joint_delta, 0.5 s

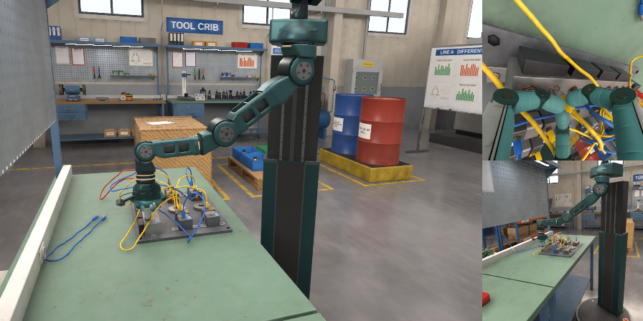R joints 59 47 40 8 -85 101, 291 -478 923, -50 -17 -85, -80 -28 53, 6, tips 0 -6 131, 12 7 137, -12 7 137. Torso joints 781. Base. Camera 1430 17 1414, -96 -15 -24, -16 99 2

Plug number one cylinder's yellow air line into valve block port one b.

R524489530576489475494t500501501i489494492m511494492 B500500500
